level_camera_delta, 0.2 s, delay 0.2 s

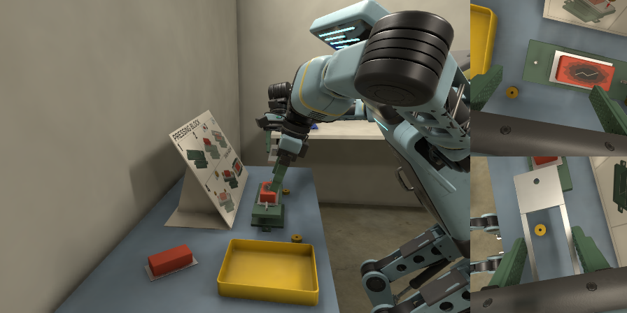R 138 280 960, -10 86 -51, -98 0 19, 57. L 96 283 708, -32 95 5, 18 1 98, 110. Base. Camera 1229, -1 30 95, 100 3 0

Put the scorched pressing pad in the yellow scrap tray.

R508500528500500500489 L487505561503500516500
